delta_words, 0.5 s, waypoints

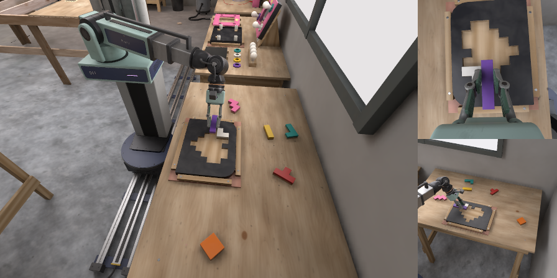R 21 562 599, -7 85 -53, -99 0 13, 24. Camera 642, 0 74 67, 100 0 0

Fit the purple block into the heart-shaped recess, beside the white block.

R left 2 down 9 near 42 tipnear 1 close 11
